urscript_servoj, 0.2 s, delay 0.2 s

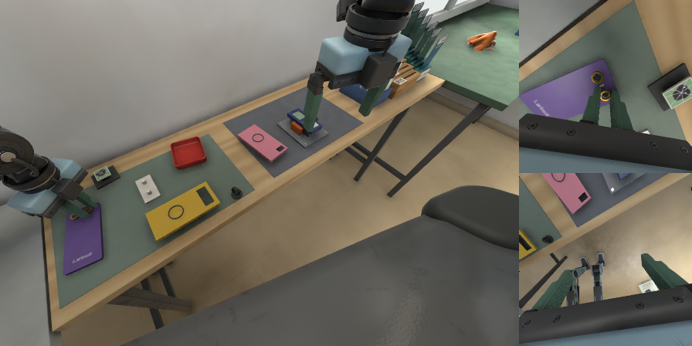R joints 2 134 40 118 126 -75 49, 423 -264 227, 0 0 -100, 0 -100 0, 110. L joints 124 48 -106 95 -88 77 -73, 544 284 21, -1 0 -100, 87 -49 -1, 16. Torso joints 362. Base. Camera 199 -26 451, 56 -21 -80, -36 -93 0
servoj([0.0402, 2.3447, 0.6932, 2.0672, 2.1910, -1.3107, 0.8620]) # right
rq_move(0) # right
servoj([2.1629, 0.8378, -1.8423, 1.6537, -1.5411, 1.3477, -1.2723]) # left
rq_move(217) # left
set_torso([0.362])
set_base([0.000, 0.000, 0.0000])

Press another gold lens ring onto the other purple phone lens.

servoj([0.0357, 2.3484, 0.6942, 2.0614, 2.1922, -1.3104, 0.8596]) # right
servoj([2.1435, 0.8305, -1.8449, 1.6395, -1.5508, 1.3321, -1.2765]) # left
rq_move(255) # left
